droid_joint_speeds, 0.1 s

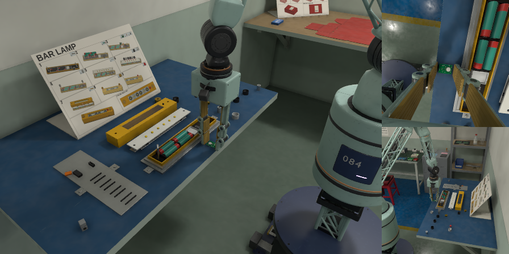R joints 48 33 134 -1 13 -47, 389 -406 805, 0 0 -100, -1 -100 0, 42. Torso joints 47. Base. Camera 1061 3 1408, -66 -49 -58, -60 80 0

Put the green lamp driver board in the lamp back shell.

[0.00, 0.00, 0.00, 0.01, 0.00, -0.02, 0.82, 0.000, 0.000, 0.000, 0.00]
